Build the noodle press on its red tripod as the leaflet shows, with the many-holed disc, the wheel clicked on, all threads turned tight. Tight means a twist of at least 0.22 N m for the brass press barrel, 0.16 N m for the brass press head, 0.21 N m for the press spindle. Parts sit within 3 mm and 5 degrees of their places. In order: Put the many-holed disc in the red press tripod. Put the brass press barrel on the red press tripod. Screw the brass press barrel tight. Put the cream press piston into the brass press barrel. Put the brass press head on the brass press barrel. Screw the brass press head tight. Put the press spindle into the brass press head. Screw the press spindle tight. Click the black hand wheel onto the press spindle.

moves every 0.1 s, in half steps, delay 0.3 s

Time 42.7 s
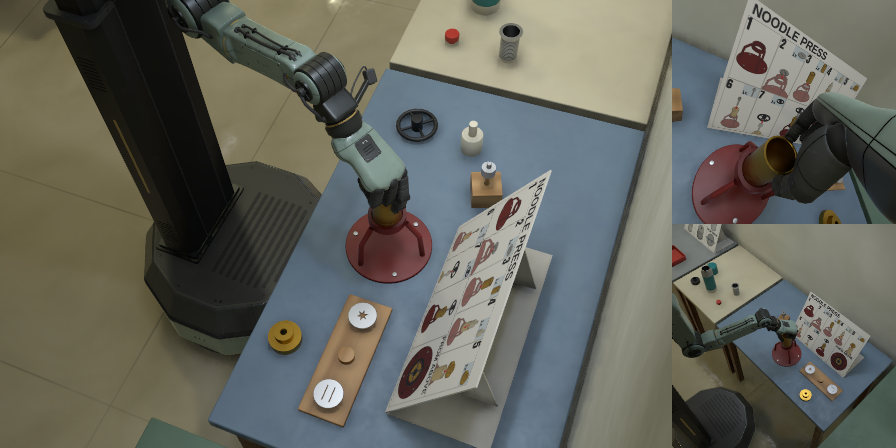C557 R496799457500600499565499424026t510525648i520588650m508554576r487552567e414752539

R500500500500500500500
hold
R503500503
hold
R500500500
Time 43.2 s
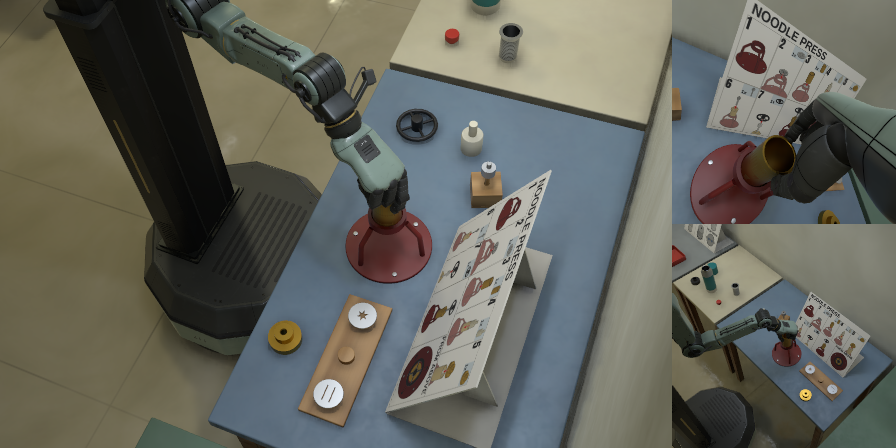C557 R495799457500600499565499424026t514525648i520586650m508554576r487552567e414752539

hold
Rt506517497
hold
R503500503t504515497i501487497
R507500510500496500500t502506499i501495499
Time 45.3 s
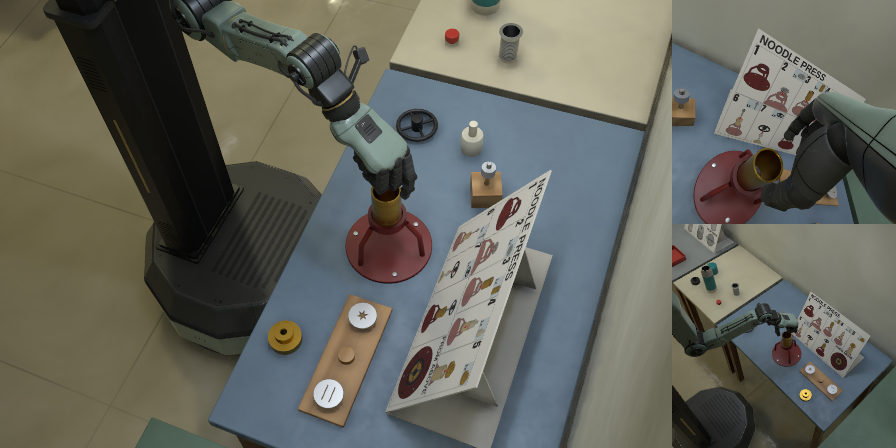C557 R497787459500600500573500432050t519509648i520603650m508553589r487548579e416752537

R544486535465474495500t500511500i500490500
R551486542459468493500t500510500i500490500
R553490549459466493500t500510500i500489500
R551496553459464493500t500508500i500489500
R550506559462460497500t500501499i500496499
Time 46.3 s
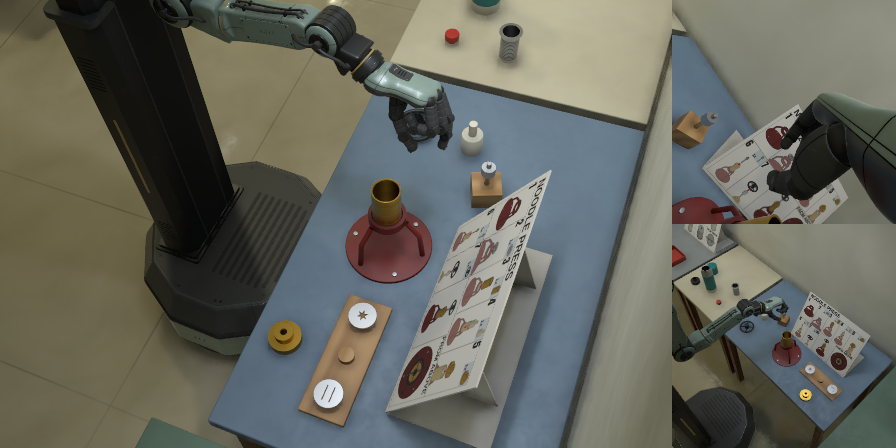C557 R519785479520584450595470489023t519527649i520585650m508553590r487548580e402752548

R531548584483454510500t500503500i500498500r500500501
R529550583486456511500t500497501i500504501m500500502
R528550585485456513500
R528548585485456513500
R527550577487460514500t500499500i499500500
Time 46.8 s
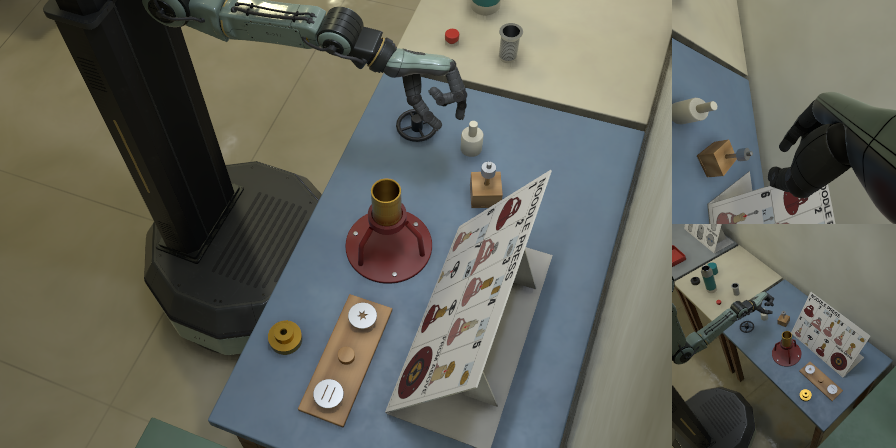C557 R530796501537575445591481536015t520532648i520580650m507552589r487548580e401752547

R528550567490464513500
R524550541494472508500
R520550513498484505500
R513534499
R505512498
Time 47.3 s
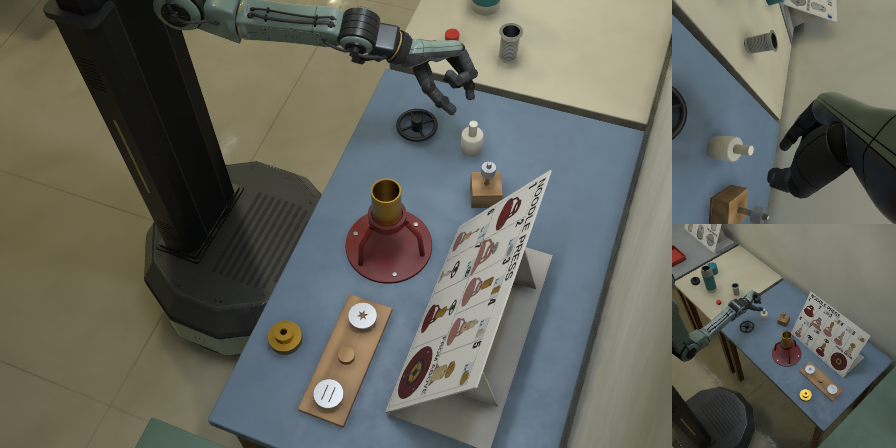C557 R538809522547573450574498568017t520531649i520582650m508552590r487548580e409752545

hold
hold
hold
R510522493
R518544484
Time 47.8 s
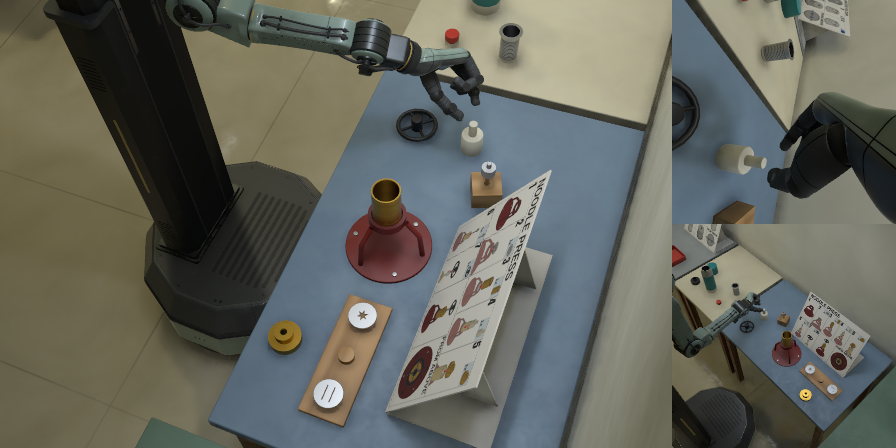C557 R540815523548573452571500571017t520531649i520582650m508552590r487548580e412752544

R516546483
R512534488
R505518493
hold
hold
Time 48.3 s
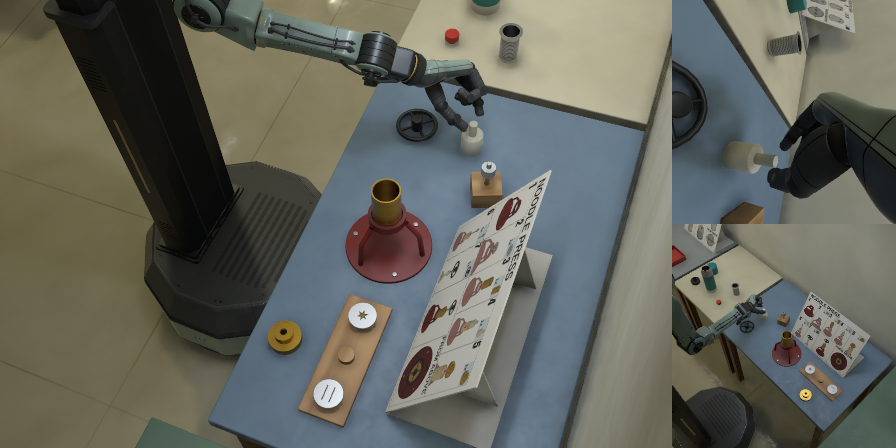C557 R543823520548573452571500571017t520531649i520582650m508552590r487548580e418752543

hold
R503502499t500502500i500499500
Rt500505500i501496500
R503500499
Rt500504500i501495500
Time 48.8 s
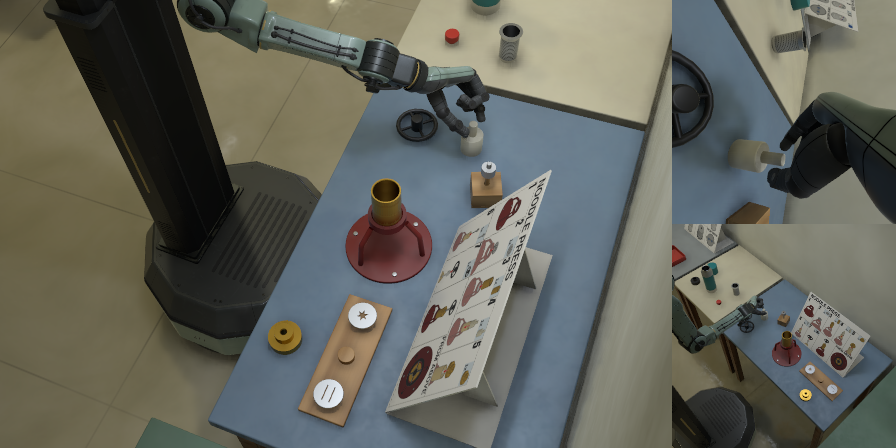C557 R544825519548573452571500571017t520531649i520582650m508552590r487548580e418752542

Rt500504500i500496500
Ri500496500
Rt500504500i500496500
Rt499504500i500496500
R500496500t499499500i500495500
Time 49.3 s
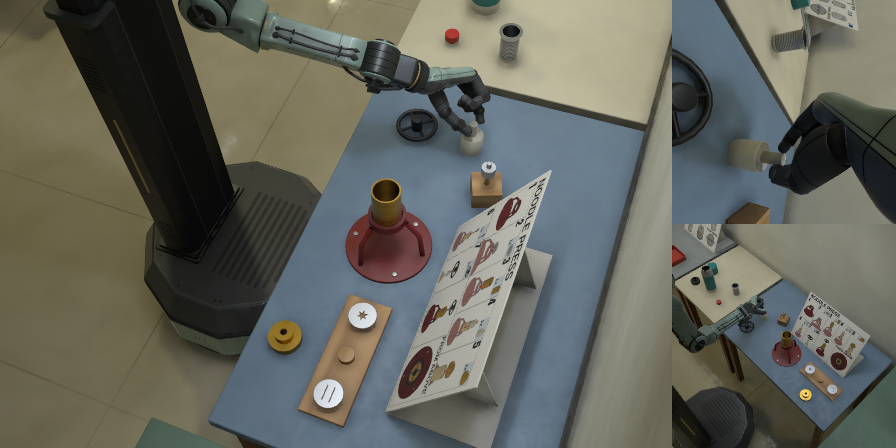C557 R544825519548573452571500571008t520537649i521576650m508552590r487548580e419752542

R498488499t500502499i500497499
R497464497t501507498i501494498m500500497r500500498
R492438488500498500500t502513497i502492497m500499496r500500496
R474432469t501512497i501491497
R459436449500498500500t501512497i501489497m500500496r500500496
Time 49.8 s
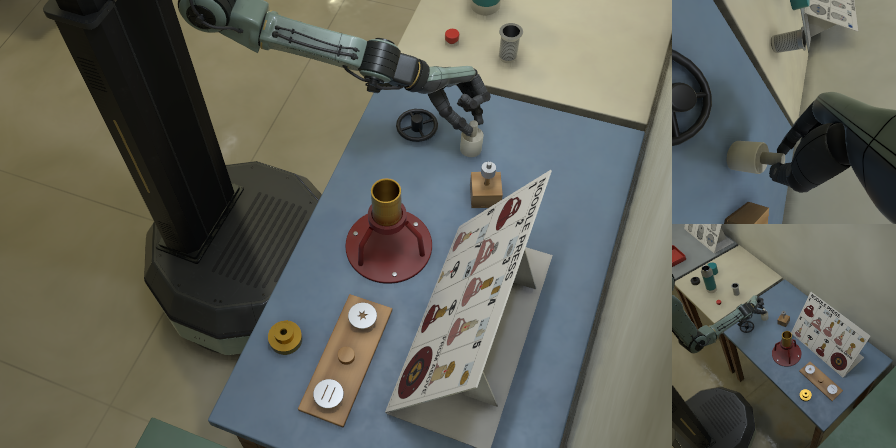C557 R544823519548573452570500571005t519538649i521572650m508552590r487548580e417752543

R451442437500496500500t501511497m500500496r500500497
R448446434500496500500m500500496r500500497
R446450433500496500500m500500496r500501497
R449448432500496500500
R448448434499496502500m500500496r500501497
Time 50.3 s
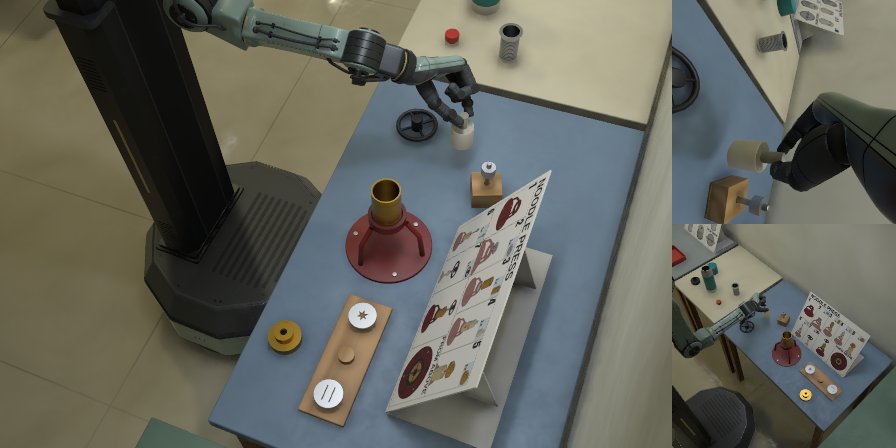C557 R534805507550573454568499573003t520540649i521572650m508552583r487548574e409752544

R446450433499496502500
R446450433499496502500m500501497r500501497
R446448433
R447448431499498502500
R449448432499496502500m500501499r500501499
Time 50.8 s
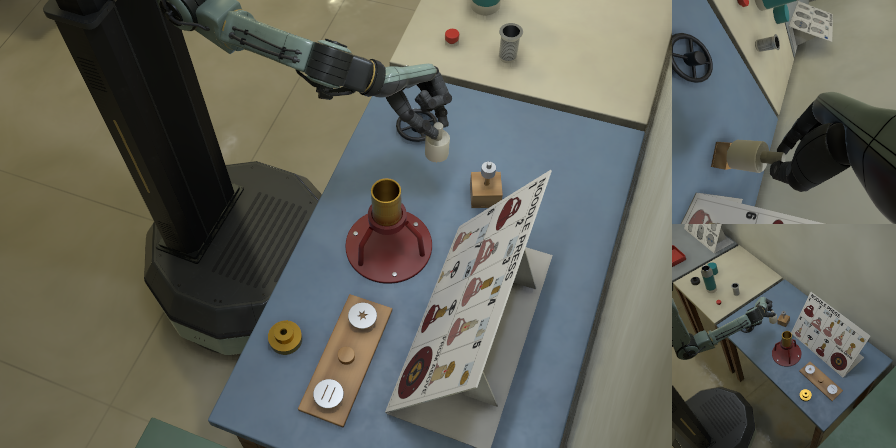C557 R520791489553573457564499577003t520540649i521572650m508552578r487550570e409752544

R448448434499496502500
R448448434500496500500
R450454434500496500500
R454466441499496502500
R468498458
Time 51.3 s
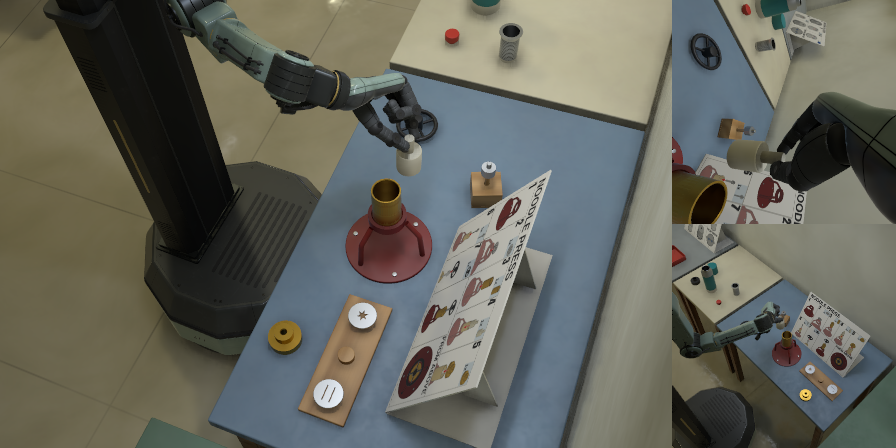C557 R505776471555573459561499579004t520540649i521572650m508554576r487551567e413752537

R484528478
R493526490
hold
hold
hold
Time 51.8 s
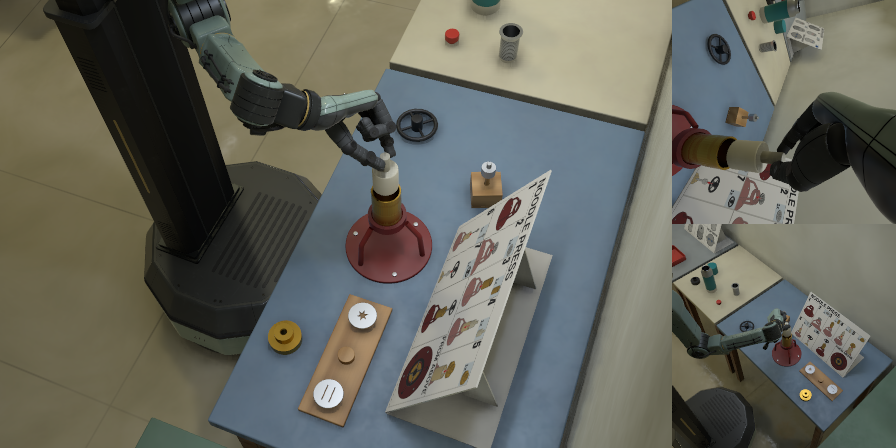C557 R496774460556573460559499581004t520540649i521572650m508554576r487551567e415751531

R500502500504500502500
R502504501
R503508499502500501500
R500510500
R500510500
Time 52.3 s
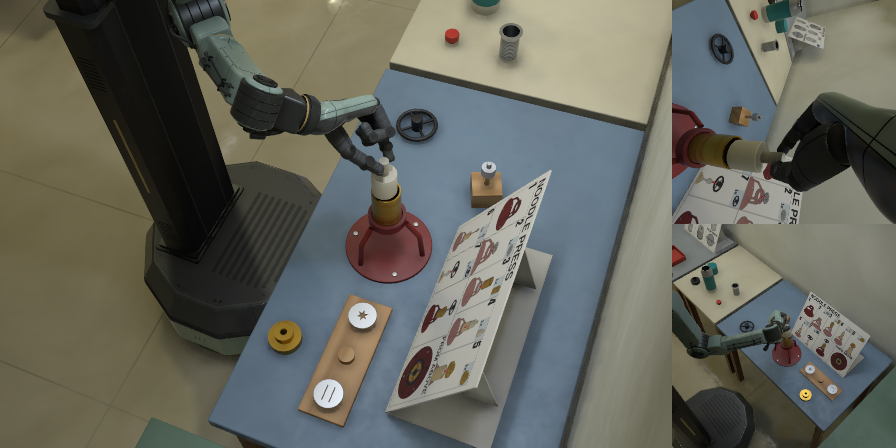C557 R496775459555574461559499581004t520540649i521572650m508554576r487551567e415751530

R500510500
R499508502
hold
hold
R498502499
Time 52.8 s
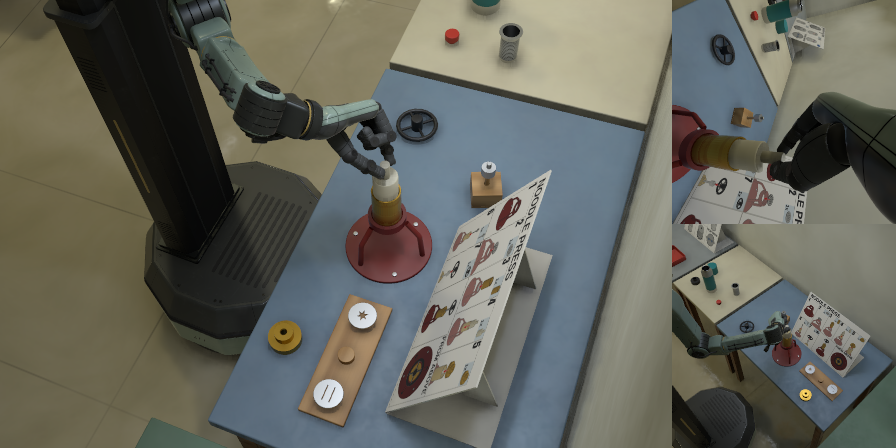C557 R496778459555574462559499581004t520540649i521572650m508554576r487551567e415751530

R498522499
R500542500
R500550500
R500550500
R500542500500500500500
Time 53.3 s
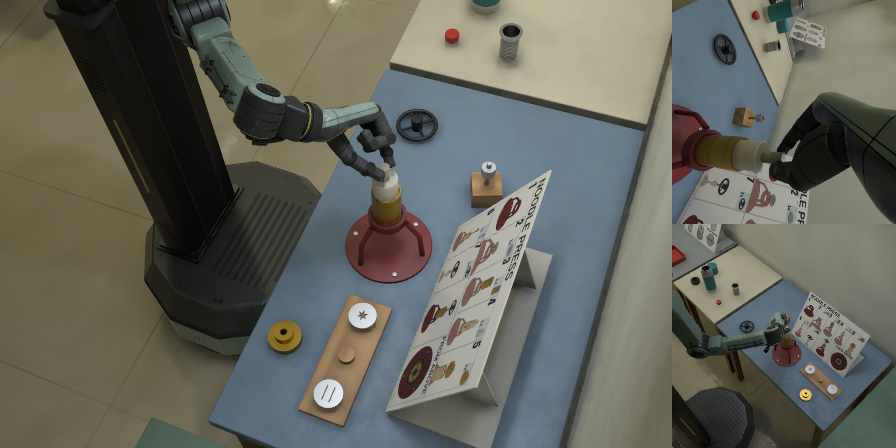C557 R496782459555574462559498581004t520540649i521572650m508554576r487551567e415751531

R500530500
R500516500
hold
hold
hold
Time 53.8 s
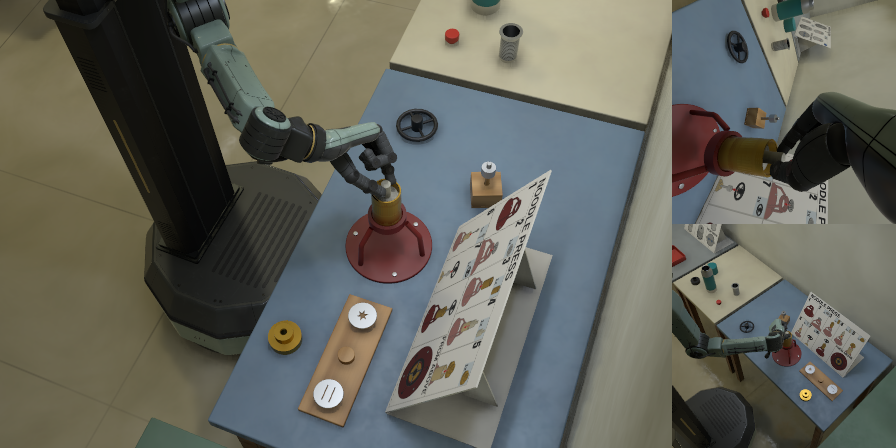C557 R496793459555574462559498581004t520540649i521572650m508554576r487551567e414751532

R500502500t500505498i501494498
R500504500t501500500i500499500
Rt500499500i500501500
hold
Rt500499500i500501500
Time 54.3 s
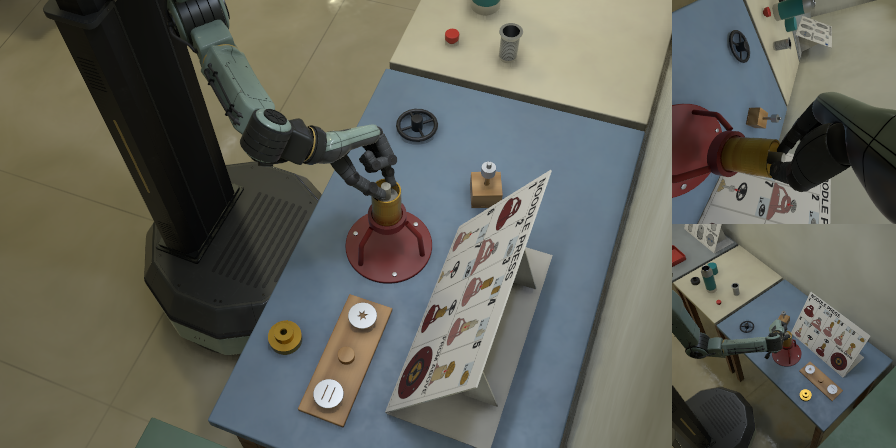C557 R496794459555574462559498581005t520539649i521572650m508554576r487551567e414751532

R498494499t500498500
R498466499t500494500i499505499m500500501r500500501
R493442495500502500500t500492500i499508499m500501504r500498506
R469458476498514499500t500490500i499510500m500499508r500499506
R442490457496526498500t500489500i499510500m500496507r500499506
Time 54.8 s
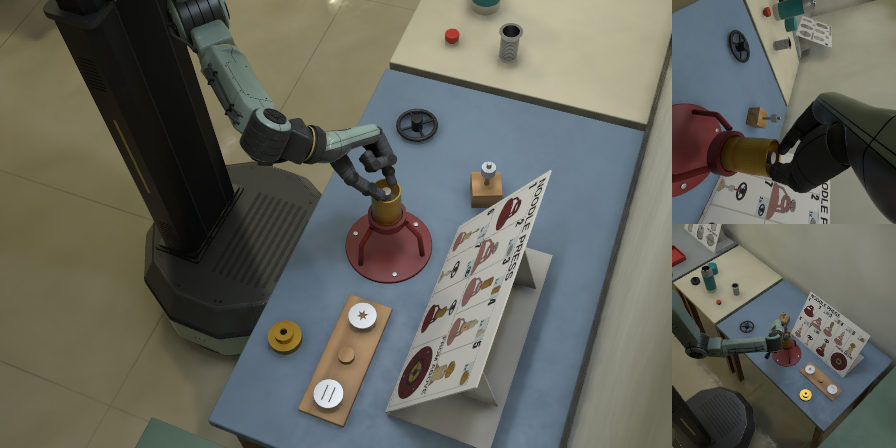C557 R496791459555574462559498581009t520537649i521575650m508554576r487551567e414751532

R430516450495530498500t500491500i499509500m500499507r500499506
R427534446494530499500m499500506r500499505
R428542444494532499500i500503500r500499504
R431548448496532500500
R433552449496530500500m500500501
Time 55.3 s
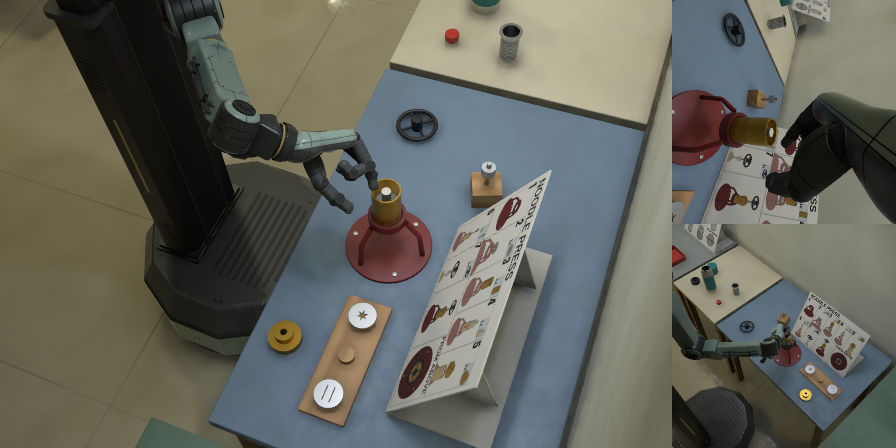C557 R481789447546572448575500566029t520523649i519590650m508552587r487549578e411752536

R433554449497530501500
R435560450499528502500
R438564451502526501500
R440564452502526501500
R442566453504526502500
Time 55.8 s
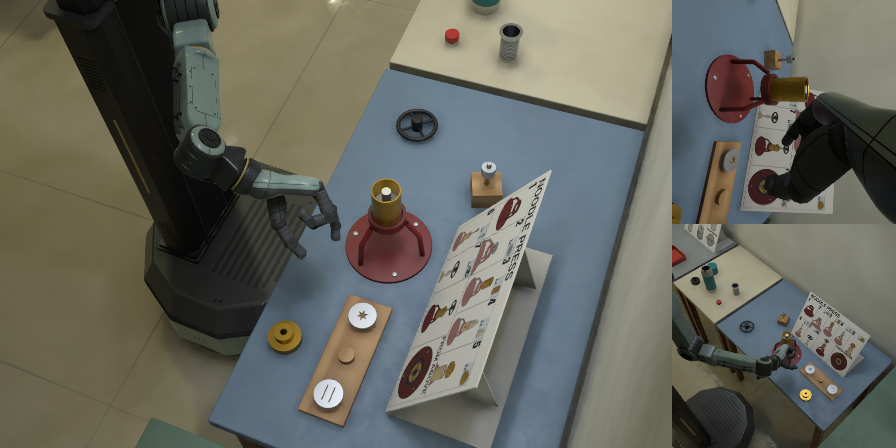C557 R462803432530571436590501543031t520522649i520591650m508552589r487548579e409752537

R447566457504524502500
R455562458502520501500
R471558466501514503500
R490550474
R497528486
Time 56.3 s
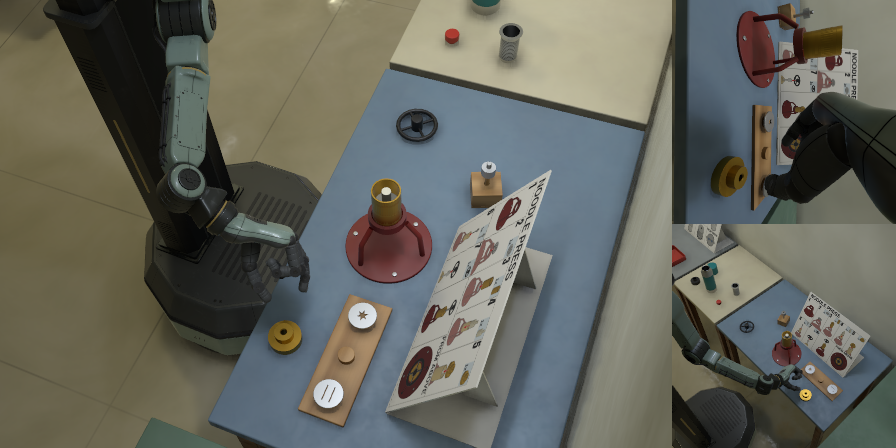C557 R446821419516573433597499522031t520522649i520591650m508552589r487548579e408751529

R499508497500502500500
hold
hold
R505522489
R508544477
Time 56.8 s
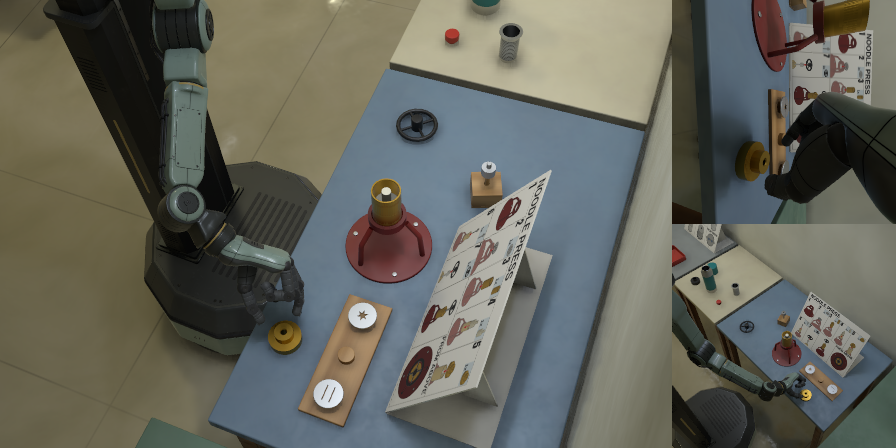C557 R445828415513573433598500519031t520522649i520591650m508552589r487548579e408750524

R508544477
R505532485
R501516494
R500504500
hold
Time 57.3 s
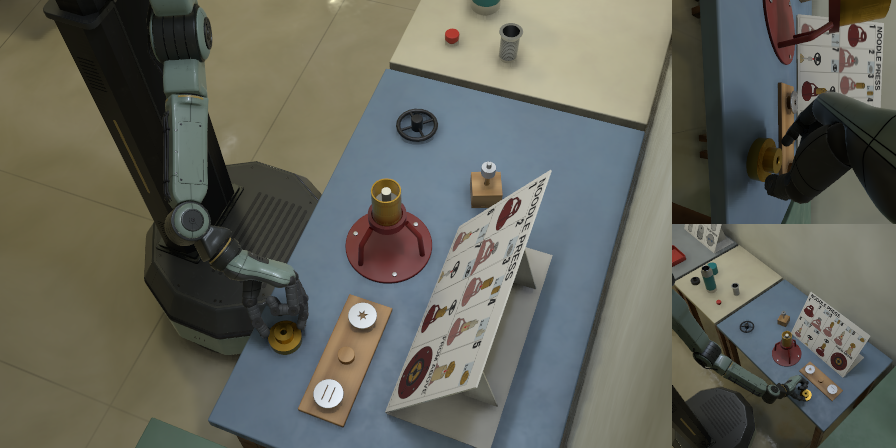C557 R446836411513573433598500519031t520522649i520591650m508552589r487548579e408747514

hold
R501502498t500502500i500498500
R502502496t500505500i500495500
Rt500508500i500492500
Rt500510500i501490500
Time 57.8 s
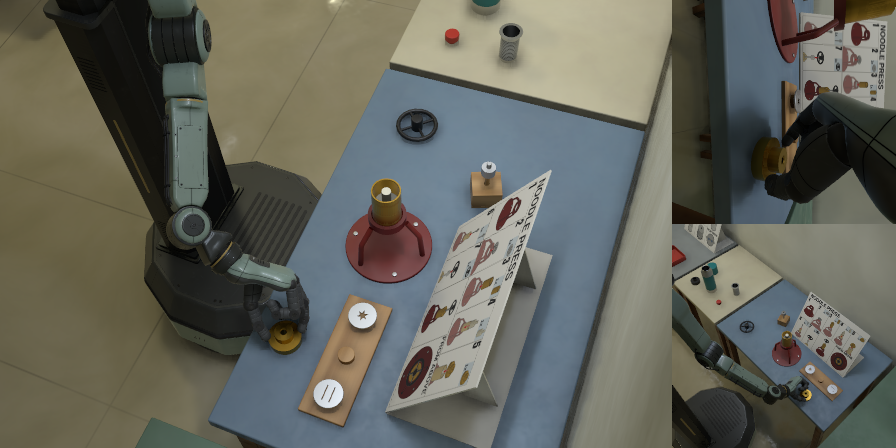C557 R446837411513573433598500519030t520522649i520591650m508552589r487548579e409747513

Rt500510500i501489500
Rt500499500
Rt500501499i500498499
Rt501508497i501493497m500500497r500500497
R498496499t501515496i501489496m500500496r500500496
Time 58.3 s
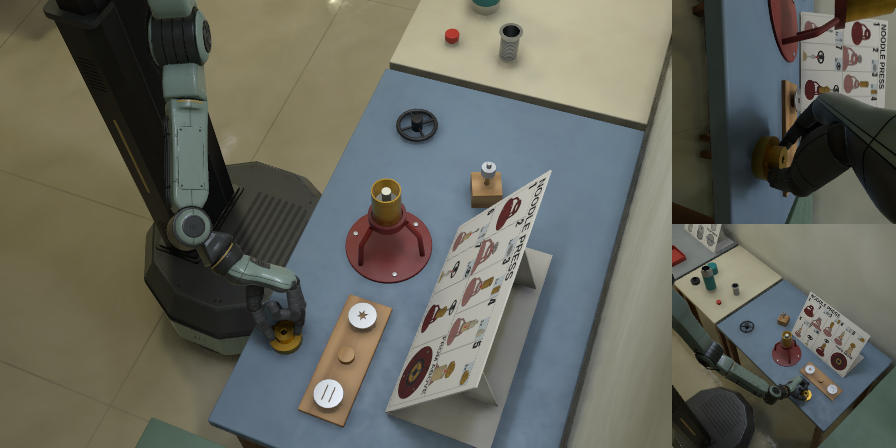C557 R446837410513573433598500519017t520530649i521580651m508552589r487548579e409747512

R500488500
R503460503500498500500t501514497i502487497m500500496r500500497
R509434510500496500500m500500496r500500497
R526422526500490500500m500500496r500500497
R542422543500482500500m500500496r500501497
R550426550500476500500m500500496r500501497
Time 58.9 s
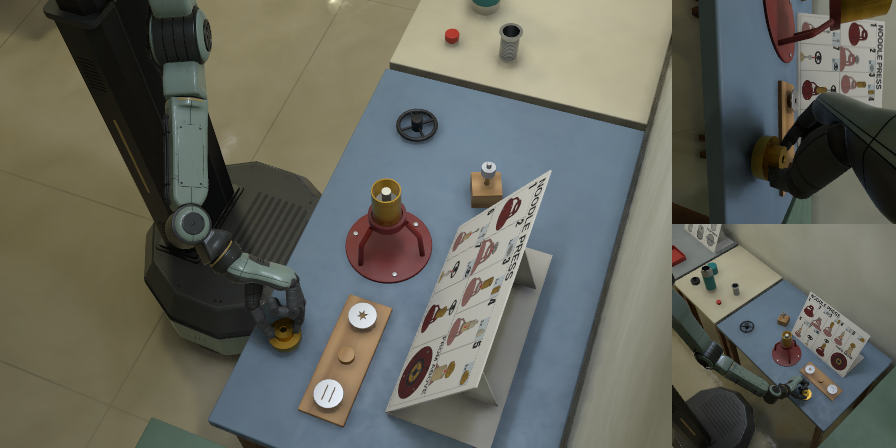C557 R447831411514573433598500520014t520532648i521579649m508552584r487548575e409749518

R554430552500476500500
R555432553499476497500m500501497r500501497
R557432554499474497500
R558434556501472498500
R560438557501472498500t500513497m500501499r500502499
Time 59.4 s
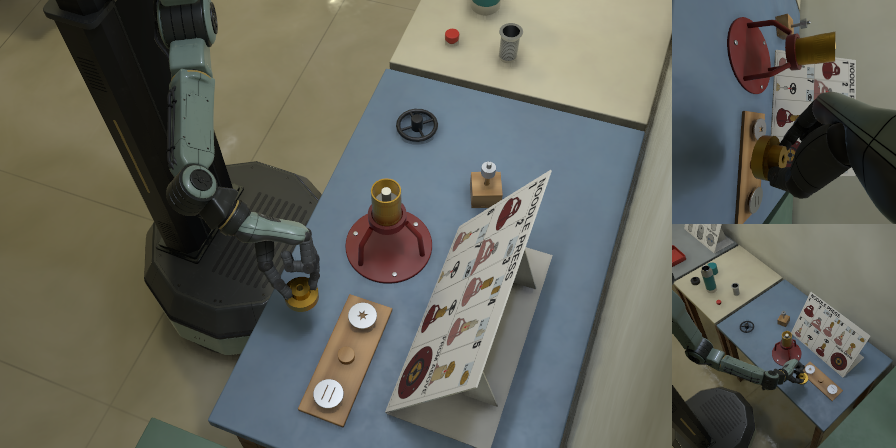C557 R459810424525573437593501538014t520533648i521579650m508552578r487549570e410751530

R562442558501472498500
R563446560501472498500
R565450561501470498500
R567454562501468498500
R566458559501470498500
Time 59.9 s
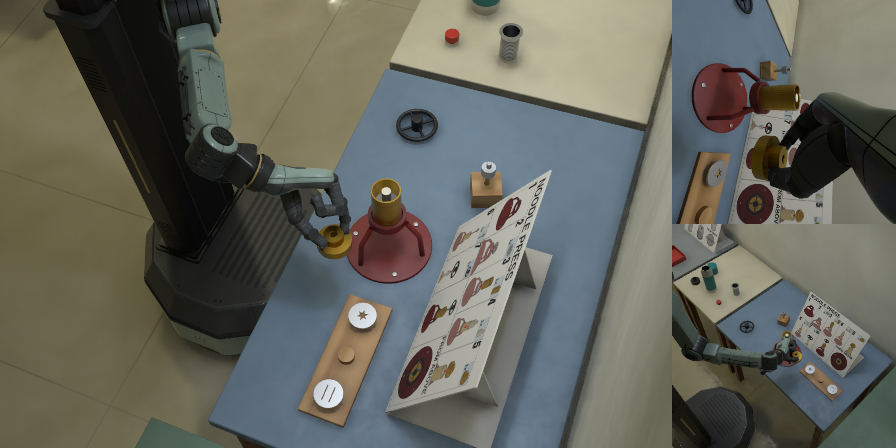C557 R476793440541573445580500560015t520533648i521579650m508554576r487552568e411752534

R562468558501472498500
R545498542501480498500
R526528525503488499500
R512528512
hold
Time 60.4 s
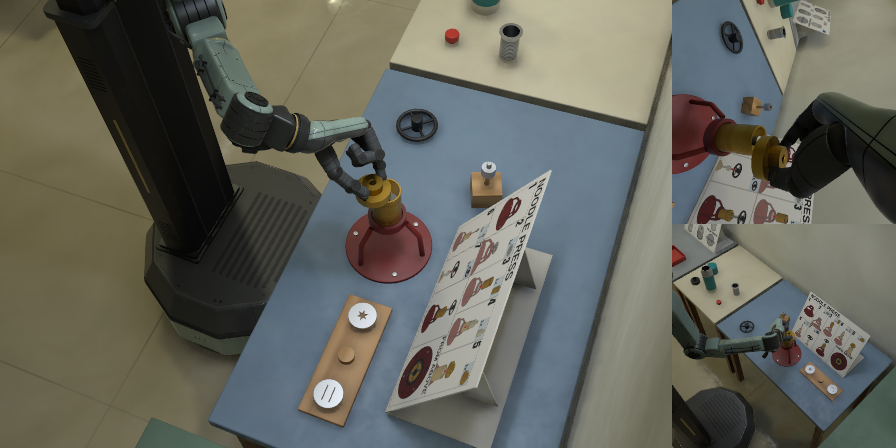C557 R494782457553573457562501578015t520533648i521580650m508554576r487552568e414751533

R500500500501498498500
hold
hold
hold
R500502500
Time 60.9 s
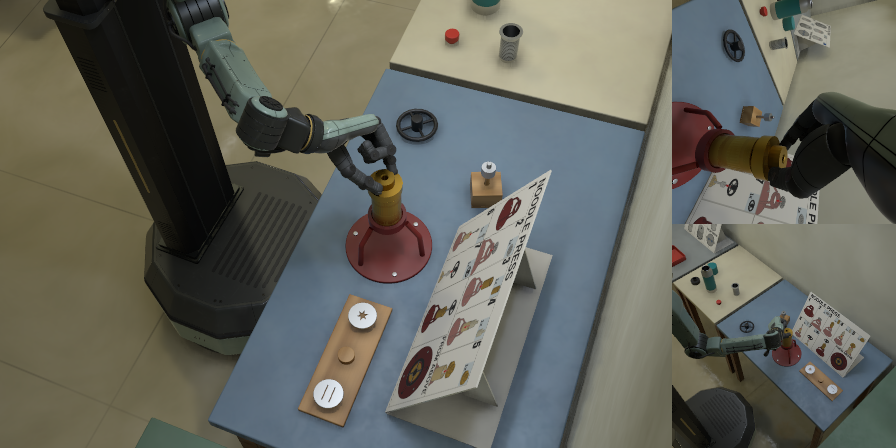C557 R496787459556573460559499581015t520533648i521579650m508554576r487552568e414751533

R498506499501500498500
R497508501
R499510502
R500510500
R500510500
R500510500
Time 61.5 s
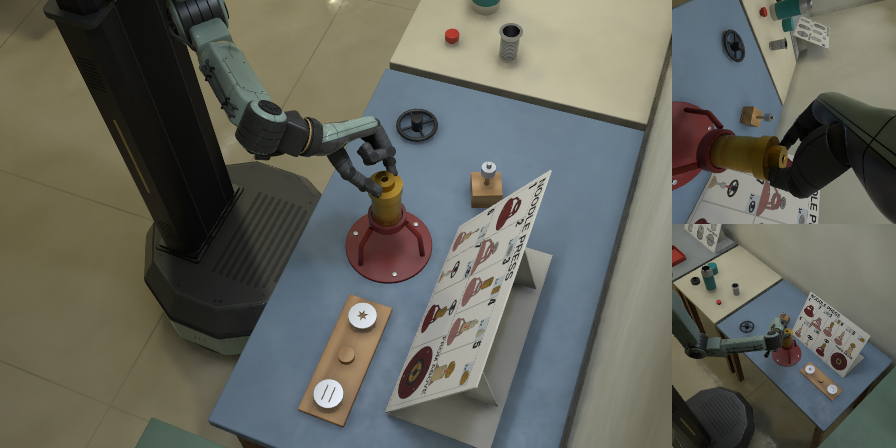C557 R496789459556573461559498581015t520533648i521579650m508554576r487552568e414751533

R500508500
R500498500t502512497
R500498500
hold
hold
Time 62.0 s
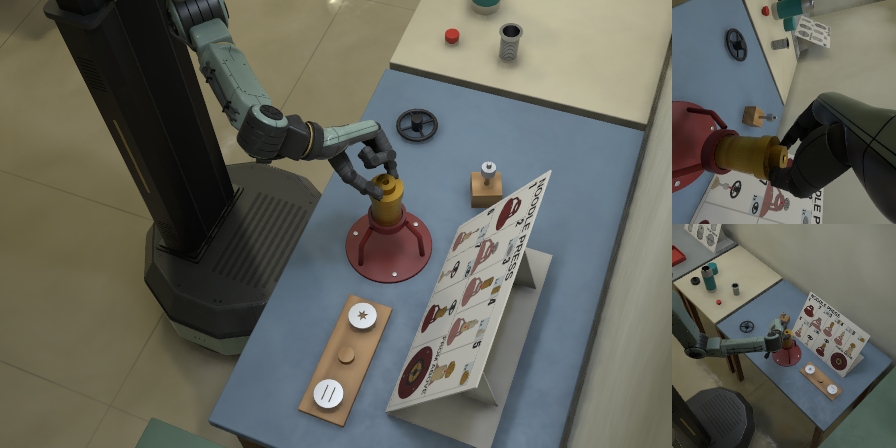C557 R496791459556572461559498581015t519533648i521580650m508554576r487552568e414751533

hold
hold
R499500502500502500500
R499502502499516502500t501506499i501494499
R501502503497530501500t501500500i500501500
R502500505497536501500t500499500
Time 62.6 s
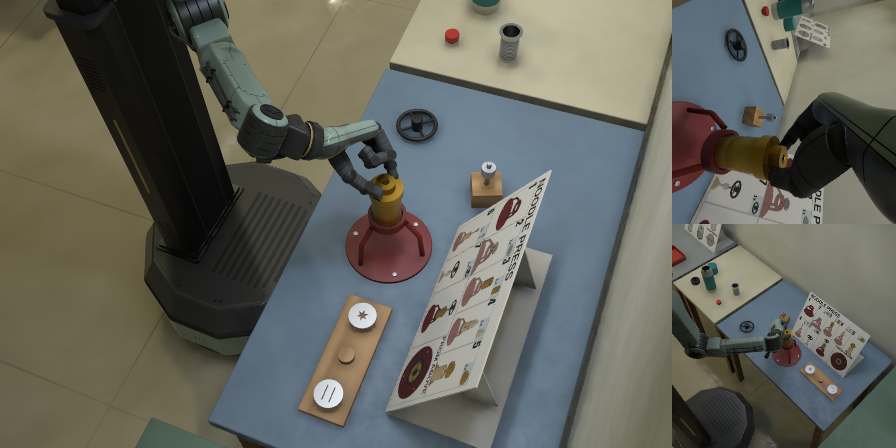C557 R496791459556573460559498581015t520533648i521580650m508554576r487552568e414751533

R503500503501536503500t500499500
R504500500509528508500t500499500i500500499
R507498494520516515500t500498500i500501500
R508498491525510518500t500494500i499505500m500500501r500499501
R509498489527510518500t500493500i499507500m500499506r500498505
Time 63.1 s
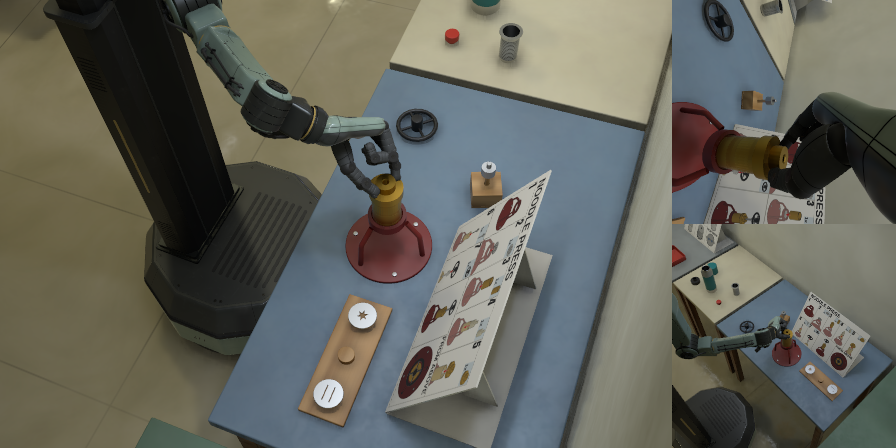C557 R496791460539576448580500560018t519531648i520582650m508554576r487552568e410752542

R509500489529510519500i499508500m500498509r500497508
R511500490530510517500i499507500m500498509r500497508
R516500488528510517500i499507501m500500507r500499506
R517498486528508517500i500502501m500500505r500500504
R517496486528508515500i500498500
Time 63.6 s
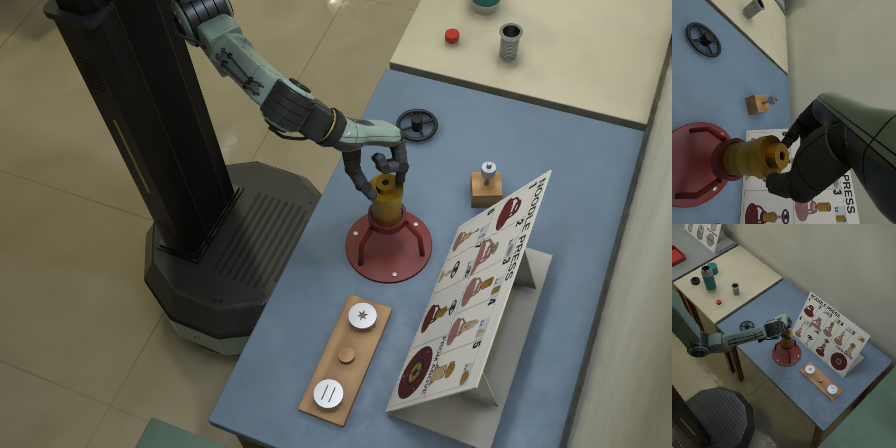C557 R498791458520592467586500551028t519524648i519589649m508552584r487549575e418751529

R517496486528510515500i500496500
R518496488528510515500i500497500r500500501
R518496495527510512500
R501498512516506507500
R482500531505502502500
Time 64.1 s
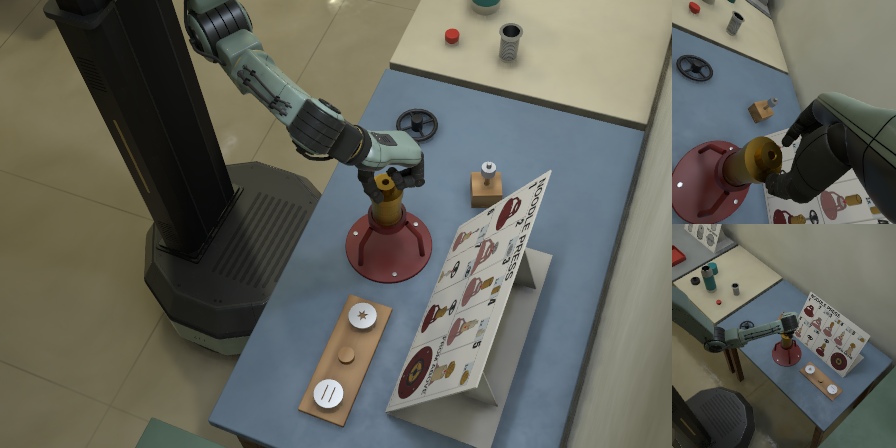C557 R502790455503600493590500543028t519523648i519589650m508552589r487549579e429745513

R480500541
R490500544t504503501
R508502541t504505501
R525504533t504507500
R538502519t503508500
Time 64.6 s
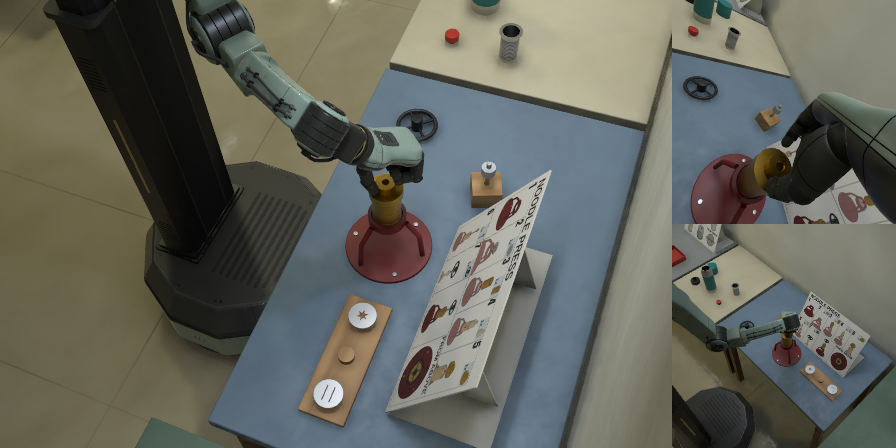C557 R499790463500600500591500541033t517518649i519589650m508552589r487549580e427746516

R543502501t500509499
R540502483t497508499
R531502465t494506499
R513502455t493502499
R494502454t492497500
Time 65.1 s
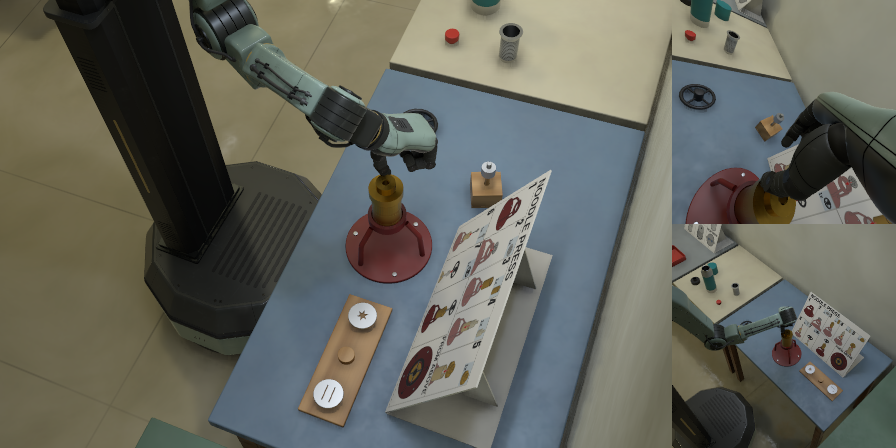C557 R508791467499600501592501540024t526527649i519589650m508552589r487549580e431745516

R474502465t493493501
R459502478t496490501
R456502496t499488501
R461502514t502488501
R472502529t504492501
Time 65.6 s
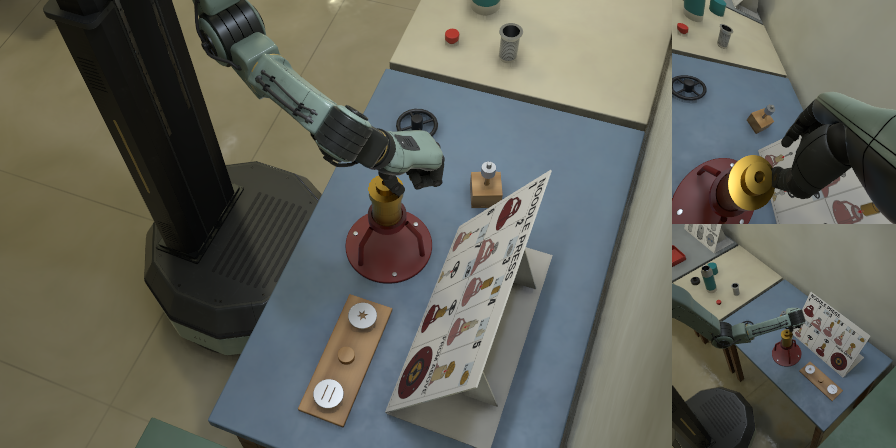C557 R506791457500600501591500541020t515531648i519589650m508552589r487549580e432743510

R484502537t506496501
R496502533t506500501
R502502525t505503500
R504502521t504505500
R499502517t503506500
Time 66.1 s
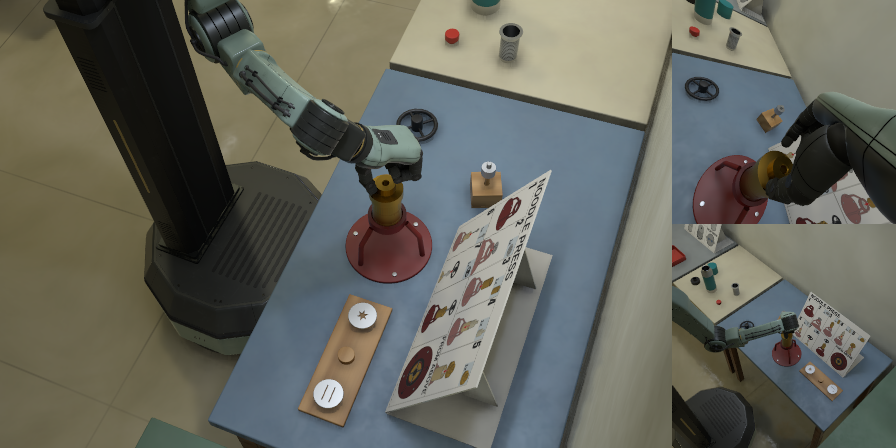C557 R500791464500600500591500541035t518517649i519589650m508552589r487549580e427747517

R483502499t502505500
R472502479t502505500
R484502462
R500500454t499500500
R505500469t498499500
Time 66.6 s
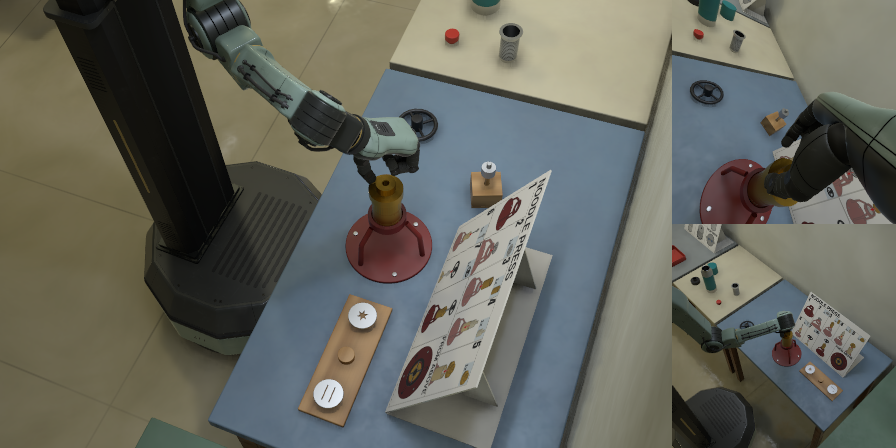C557 R497791465500600500591500541027t521525649i519589650m508552589r487549580e425747519

hold
hold
hold
R500498515
R501498529
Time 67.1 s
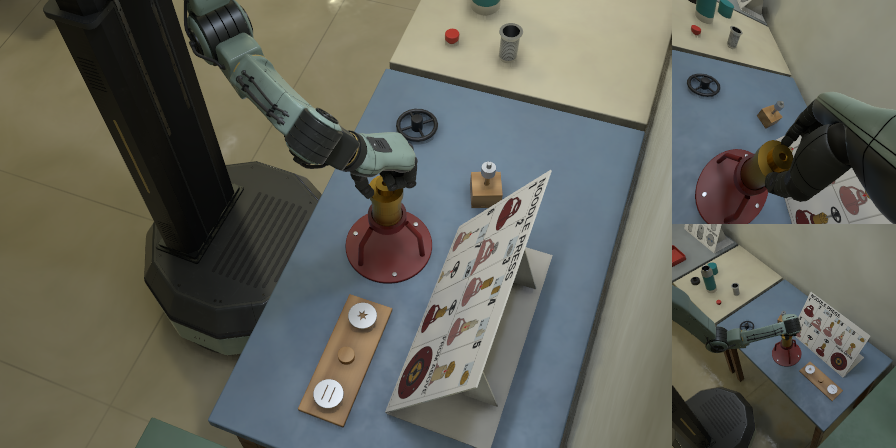C557 R497791459500600500591500541027t520524649i519589650m508552589r487549580e427746514

R507498534
R515498531
R526500525
R535502515
R539500506
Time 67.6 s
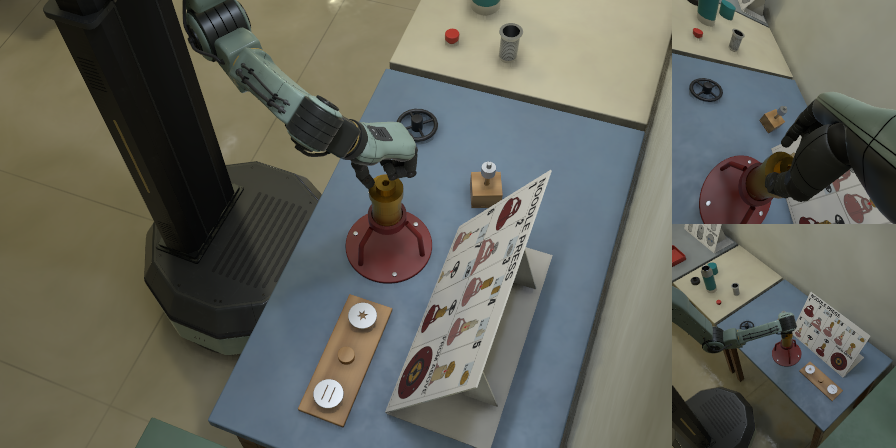C557 R498791465500600500591500541027t520524649i519589650m508552589r487549580e426747519

R539500495
R536500483t496501499
R528500471t493502499
R515500461t490500499
R501502457t490496500
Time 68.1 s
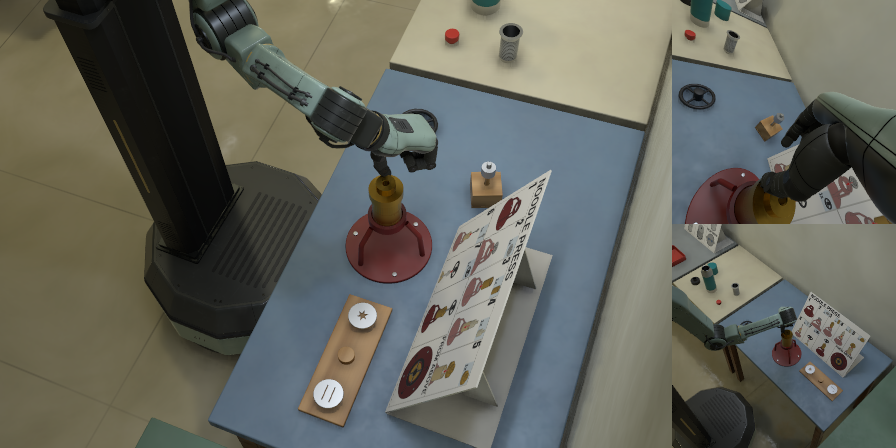C557 R508791467499600501592500540027t526524649i519589650m508552589r487549580e430746516

R488502462t492493501
R481502474t496492501
R484500482t500494501
R486500483t502497501
R473500482t504500500
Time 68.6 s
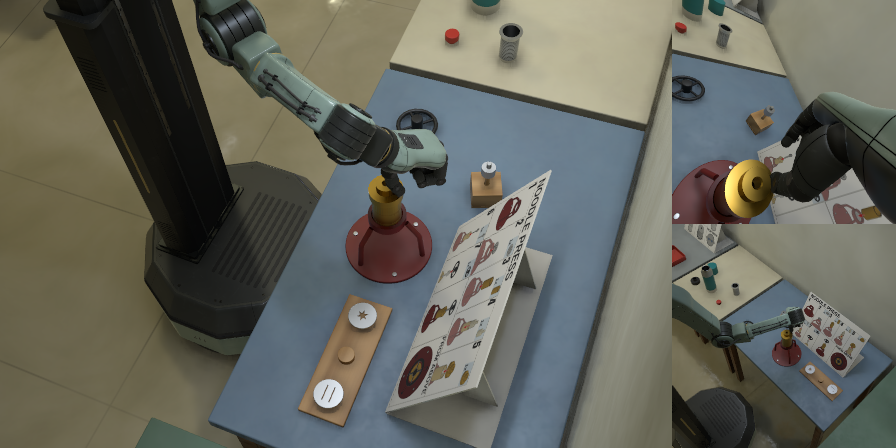C557 R509791458500600501591500541027t515525648i519589650m508552589r487549580e433743510

R457500488t504502500
R452500510
R460500531
R477500527
hold
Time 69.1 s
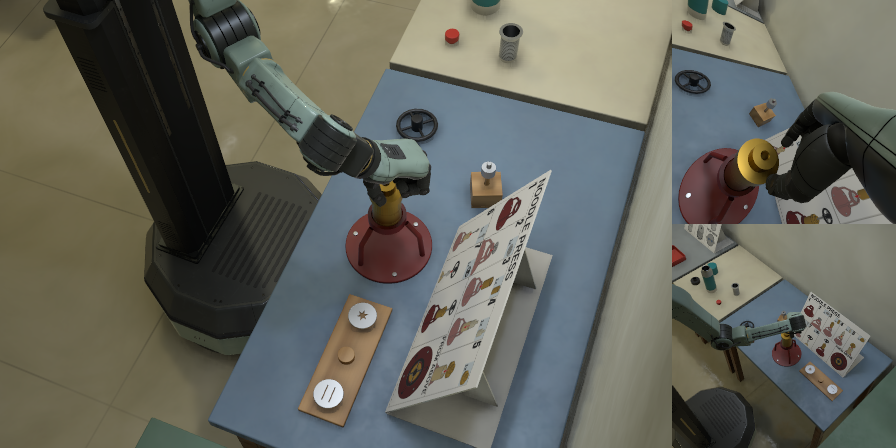C557 R500791455500600500591499541028t519523649i519589650m508552589r487549580e429744511

hold
hold
hold
hold
hold
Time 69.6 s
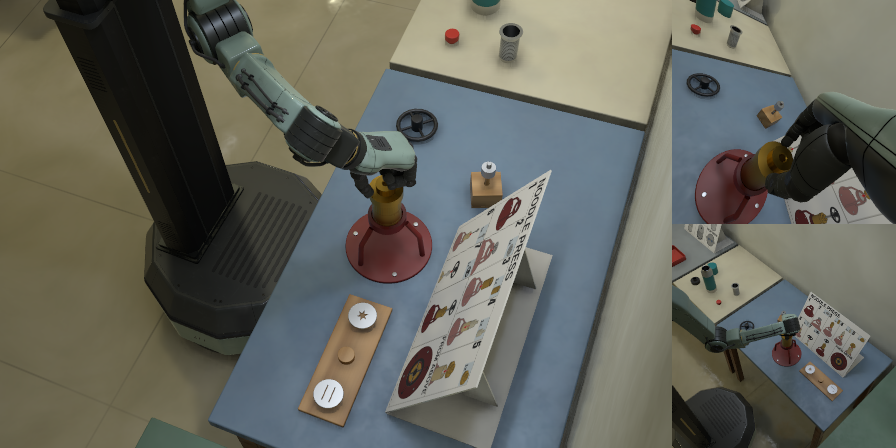C557 R497791459500600500591500541028t519523649i519589650m508552589r487549580e427746514

R499500502
R500500500
hold
hold
hold
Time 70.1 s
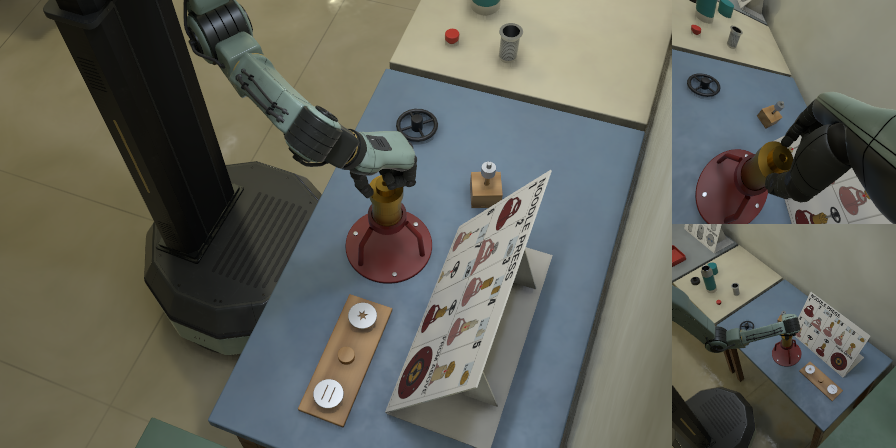C557 R497791459500600500591500541028t519523649i519589650m508552589r487549580e427746514

Rt500503500i500496500
Rt500507500i501493500
Rt500510500i501490500
Rt500511500i500499500
Rt500501500i500498500
